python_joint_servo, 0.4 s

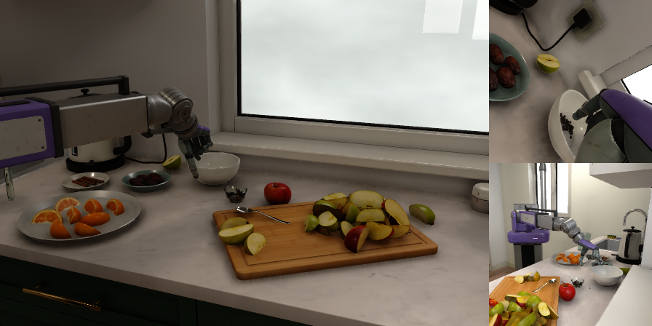R joints -31 89 173 24 -49 -54, 679 458 82, 25 3 -97, 30 95 10, 56, tips 15 -3 122, 16 98 120, 6 36 87, -9 32 78, -19 33 70. Torso joints 695. Camera 446 -675 470, 29 90 -32, 95 -31 0
arm.servo_j([-0.548, 1.546, 0.173, 0.417, -0.859, -0.948])
arm.gripper.move(0.056)
arm.move_thumb(0.015, -0.003, 0.122)
arm.move_index(0.016, 0.098, 0.120)
arm.move_middle(0.006, 0.036, 0.087)
arm.move_ring(-0.009, 0.032, 0.078)
arm.move_little(-0.019, 0.033, 0.070)
torso.move(0.695)

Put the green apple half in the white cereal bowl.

arm.servo_j([-0.697, 1.553, 0.195, 0.391, -0.825, -1.052])
arm.move_ring(-0.008, 0.032, 0.078)
arm.move_little(-0.018, 0.033, 0.071)
